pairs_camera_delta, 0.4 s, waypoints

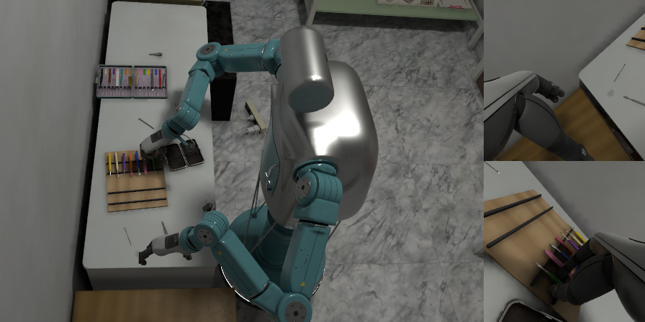R -294 -2 1666, -13 56 82, -96 12 -24, 5, tips 15 33 125, 16 61 126, 6 44 74. L -201 258 1340, -13 56 82, 99 0 15, 96, tips 15 12 123, 21 -106 124, 4 -106 125. Base. Camera 1598, 13 -56 -82

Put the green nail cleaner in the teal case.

R: position x=+0 y=+0 z=+0 grip=-5 thumb thumb_x=+0 thumb_y=+6 thumb_z=+0 index index_x=+0 index_y=-7 index_z=+0 middle middle_x=+0 middle_y=+0 middle_z=+0 | base forward=+0 left=+0 turn_left=+0.0
